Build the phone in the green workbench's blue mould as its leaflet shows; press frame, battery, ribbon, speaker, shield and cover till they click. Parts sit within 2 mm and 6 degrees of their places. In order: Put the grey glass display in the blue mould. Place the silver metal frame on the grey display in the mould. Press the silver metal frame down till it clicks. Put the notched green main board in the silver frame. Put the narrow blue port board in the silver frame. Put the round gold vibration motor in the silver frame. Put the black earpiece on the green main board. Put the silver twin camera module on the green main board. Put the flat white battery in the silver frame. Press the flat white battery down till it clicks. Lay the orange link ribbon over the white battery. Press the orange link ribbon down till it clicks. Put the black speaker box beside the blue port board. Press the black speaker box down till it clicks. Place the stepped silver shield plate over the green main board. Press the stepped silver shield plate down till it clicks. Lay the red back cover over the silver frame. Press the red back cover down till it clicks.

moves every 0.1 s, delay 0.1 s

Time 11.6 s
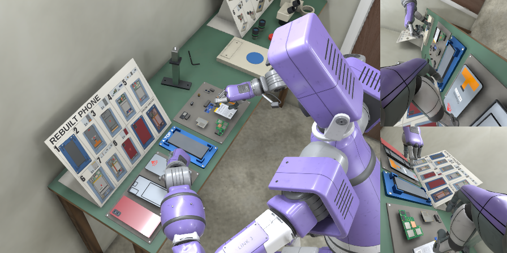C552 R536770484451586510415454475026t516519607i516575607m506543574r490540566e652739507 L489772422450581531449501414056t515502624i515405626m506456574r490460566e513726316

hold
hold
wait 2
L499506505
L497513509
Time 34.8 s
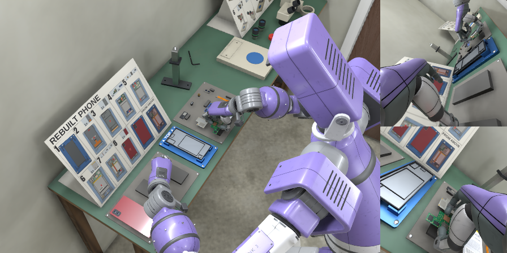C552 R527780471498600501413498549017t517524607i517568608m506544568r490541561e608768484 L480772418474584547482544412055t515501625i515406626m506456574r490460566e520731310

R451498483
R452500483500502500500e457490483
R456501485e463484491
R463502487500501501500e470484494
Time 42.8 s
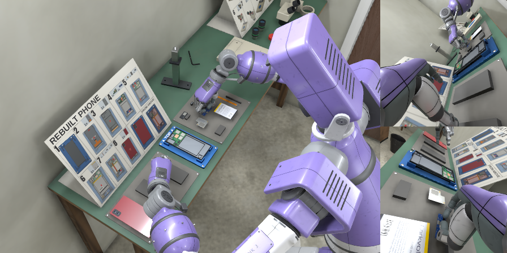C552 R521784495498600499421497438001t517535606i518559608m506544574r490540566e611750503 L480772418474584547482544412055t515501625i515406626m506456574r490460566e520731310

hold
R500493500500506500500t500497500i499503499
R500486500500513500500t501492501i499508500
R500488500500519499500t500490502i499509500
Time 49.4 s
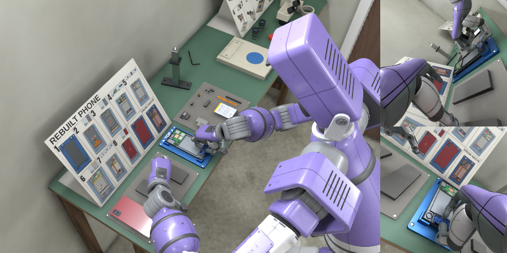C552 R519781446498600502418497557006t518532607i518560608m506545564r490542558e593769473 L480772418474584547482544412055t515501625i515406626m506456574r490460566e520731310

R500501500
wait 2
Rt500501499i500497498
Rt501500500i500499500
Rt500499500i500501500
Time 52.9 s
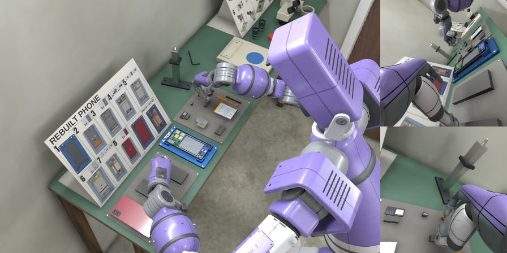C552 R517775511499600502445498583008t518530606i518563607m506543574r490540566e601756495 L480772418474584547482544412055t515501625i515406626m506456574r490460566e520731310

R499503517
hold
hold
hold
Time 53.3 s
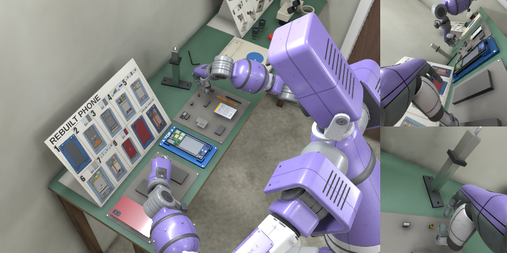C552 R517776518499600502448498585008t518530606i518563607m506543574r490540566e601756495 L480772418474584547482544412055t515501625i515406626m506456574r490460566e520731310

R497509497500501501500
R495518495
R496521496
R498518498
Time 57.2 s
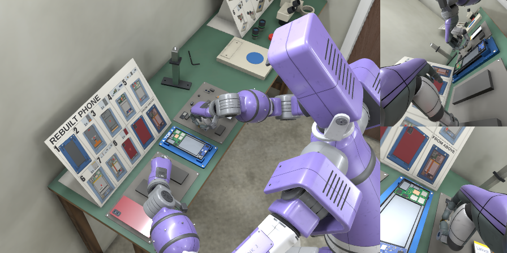C552 R515779468498600502425497566000t517535606i519555608m507543569r490541561e595765481 L480772418474584547482544412055t515501625i515406626m506456574r490460566e520731310

R499501452499490500500e489504483
R500503458500491500500
R499503466500493500500
R499505474500494500500
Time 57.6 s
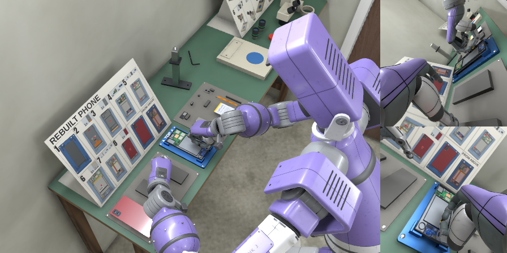C552 R514779448497600502416497554000t517535606i519555608m507543569r490541561e590767474 L480772418474584547482544412055t515501625i515406626m506456574r490460566e520731310

R499504485500496500500
R500502494
hold
hold
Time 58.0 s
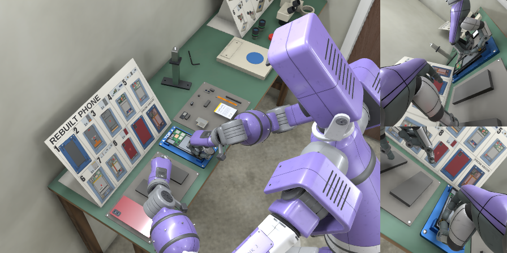C552 R514781440497600502413497548000t517535606i519555608m507543569r490541561e589768470 L480772418474584547482544412055t515501625i515406626m506456574r490460566e520731310

hold
R501502501
R501504502499501500500
hold
R500501500500500500500
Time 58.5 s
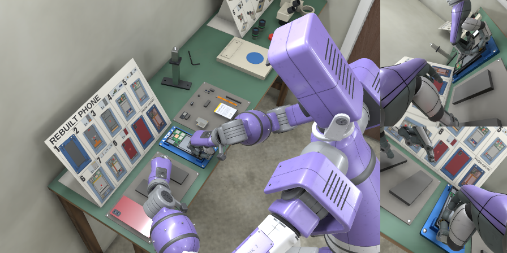C552 R514782440497600501413497549000t517535606i519555608m507543569r490541561e590768470 L480772418474584547482544412055t515501625i515406626m506456574r490460566e520731310

hold
hold
Rt500502500
Rt500501500i500499500
Rt500499500i500501500
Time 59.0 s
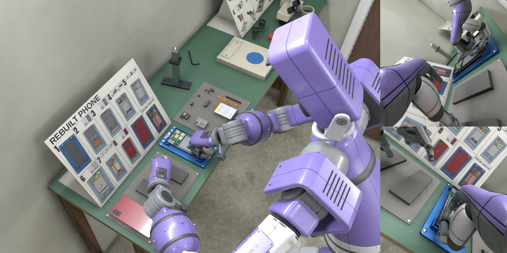C552 R514782440497600501413497549000t517535607i519554608m507543569r490541561e590768470 L480772418474584547482544412055t515501625i515406626m506456574r490460566e520731310

Rt500499499i500502500
Rt500497500i500503500
Rt500497500i499506500m500500502r500500502
Rt500499500r500499503
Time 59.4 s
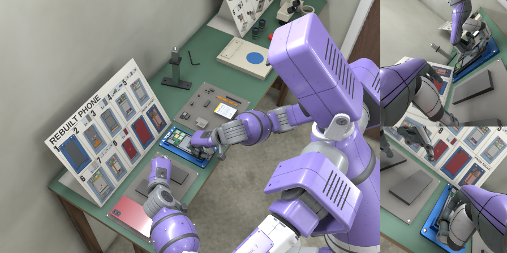C552 R514782440497600501413497549002t517533606i519557608m507543569r490541561e590768470 L480772418474584547482544412055t515501625i515406626m506456574r490460566e520731310

Rt500501500m500500502r500499504
R500499500m500500502
R500496501m500500502r500500502
R501492502m500500502
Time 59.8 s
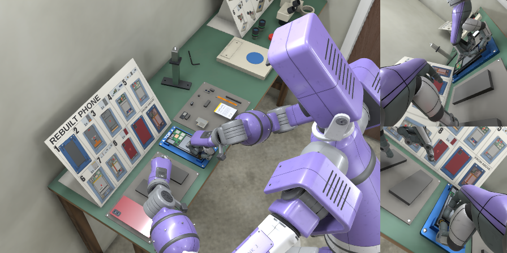C552 R514782440497600501413497549004t517533607i518561608m507543571r490540565e590768470 L480772418474584547482544412055t515501625i515406626m506456574r490460566e520731310

R503492506m500500502
R505493509
hold
R501499502
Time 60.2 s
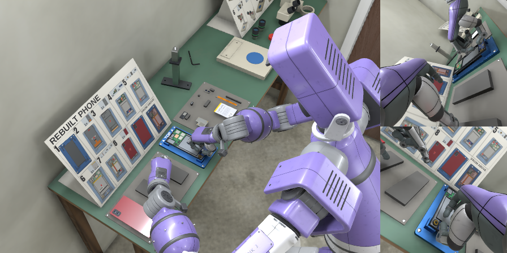C552 R516779443497600501413497549004t517533607i518561608m507543573r490540566e590768472 L480772418474584547482544412055t515501625i515406626m506456574r490460566e520731310

hold
hold
R498497513500490500500t500496500i499504500
R496494526500479500500
R494494535500474500500t500496500
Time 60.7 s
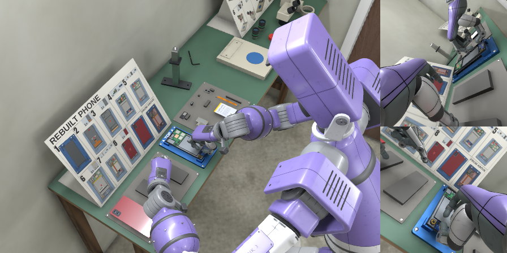C552 R515778445497600501410497544005t517533607i518562608m507543574r490540566e591767474 L480772418475584547482544412055t515501625i515406626m506456574r490460566e520731310

R494497537500472500500e520482540
R494498538499472500500i500500499
R494498539499472500500
R493497539499472500500
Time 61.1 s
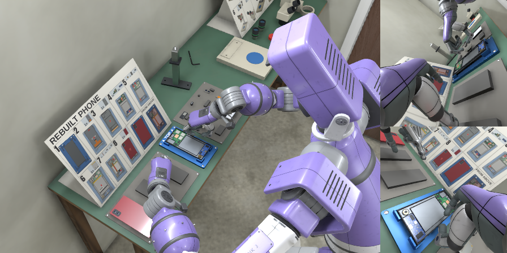C552 R513776462498600500400498500011t517529607i517565608m507543574r490540566e601758494 L480772418475584547482544412055t515501625i515406626m506456574r490460566e520731310

R493498538500472501500
R494498537500472501500
R494498538500472501500
R493499538500472500500
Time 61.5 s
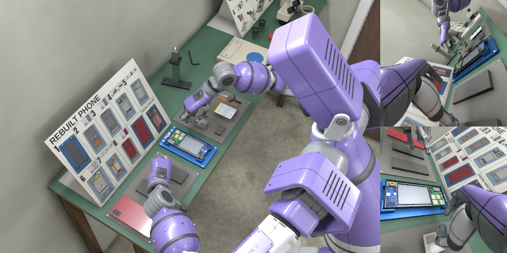C552 R510775479498600499409498458011t517529607i518565607m507543574r490540566e601749501 L480772418474584547482544412055t515501625i515406626m506456574r490460566e520731310

R493500538500472500500
R493500536500472500500
R494501537500472500500
R495503532501475500500
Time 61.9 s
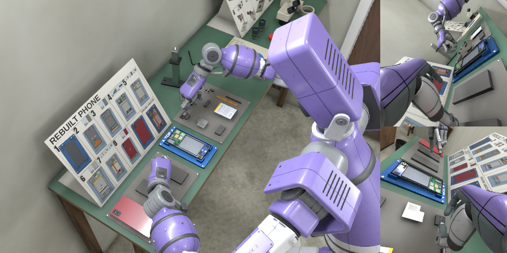C552 R507775494498600498430497428011t517529607i518565607m507543574r490540566e593742502 L480772418474584547482544412055t515501625i515406626m506456574r490460566e520731310

R495504527501479500500
R498503516501487500500
hold
hold
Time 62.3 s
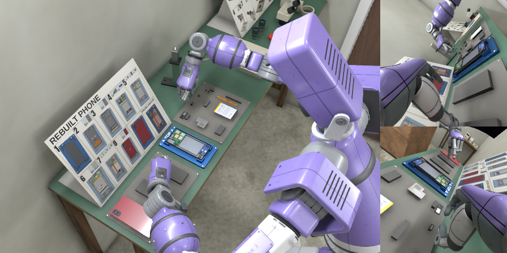C552 R505776504499600497456497410011t517529607i518565607m507543574r490540566e578730498 L480772418474584547482544412055t515501625i515406626m506456574r490460566e520731310

R500501501
hold
hold
R503510499500504500500
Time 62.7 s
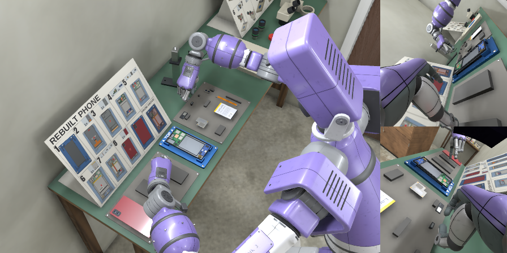C552 R505776505499600498456498410011t517529607i518565607m507543574r490540566e578730498 L480772418474584547482544412055t515501625i515406626m506456574r490460566e520731310

R506519498500508500500
R506522498500506500500
R503517499500503500500
R500510499
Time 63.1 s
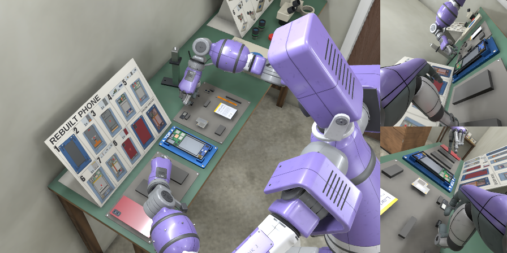C552 R507783504499600498449498414011t517529607i518565607m507543574r490540566e583736499 L480772418475584547482544412055t515501625i515406626m506456574r490460566e520731310

R500504500
hold
hold
hold
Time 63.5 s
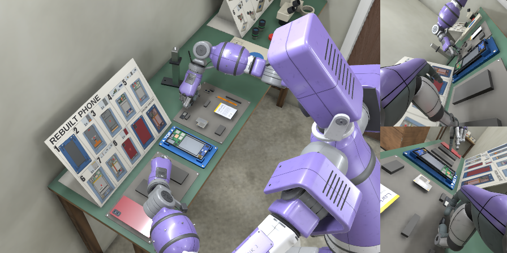C552 R507785504499600498448498414011t517529607i518565607m507543574r490540566e584737498 L480772418474584547482544412055t515501625i515406626m506456574r490460566e520731310

Rt500503500i500498500
Rt500505500i500495501
hold
Ri500495500
Rt500502500i501494500
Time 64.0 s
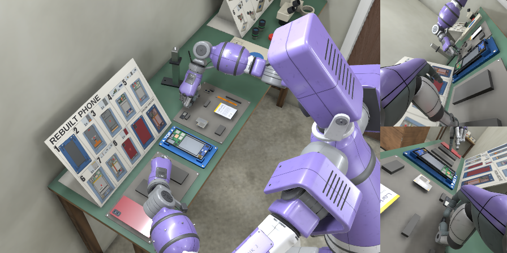C552 R507785504499600498448498414004t517533607i518560608m507543574r490540566e584737498 L480772418474584547482544412055t515501625i515406626m506456574r490460566e520731310

Ri501494500
Rt500498499i500499499
R500500500t500501498i500498498m500500499r500500499
Rt501501498i500499498m500500497r500500497
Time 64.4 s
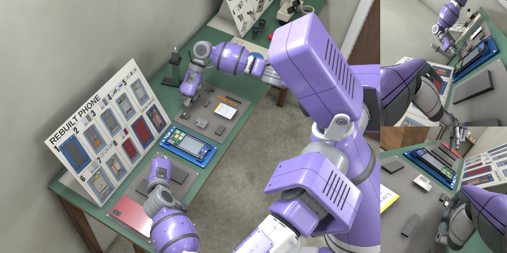C552 R507785504499600498448498414003t517532606i518557608m507543574r490540566e584737498 L480772418474584547482544412055t515501625i515406626m506456574r490460566e520731310

Rt501503499i501497499
Rm500500497r500500497
Rm500500497r500501498
Rr500501498
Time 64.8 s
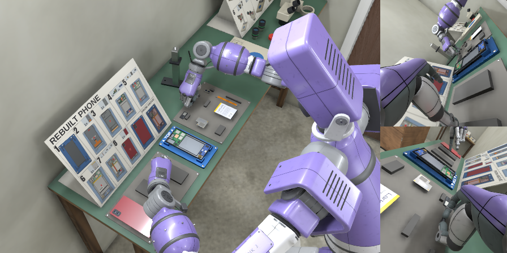C552 R507785504499600498448498414003t518533607i519558608m507543570r490540562e584737498 L480772418474584547482544412055t515501625i515406626m506456574r490460566e520731310

hold
R500497500
R500494500
R499491498
R497489493
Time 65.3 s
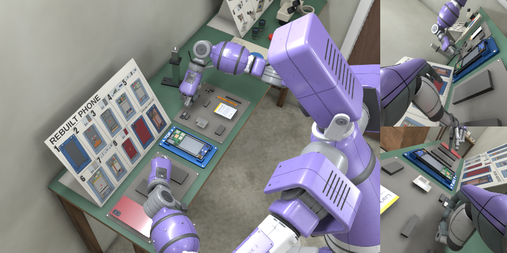C552 R507784504499600498448498414003t518533607i519558608m507543568r490541561e584737499 L480772418474584547482544412055t515501625i515406626m506456574r490460566e520731310

R492489482
R487492471
R483496461
R480498454
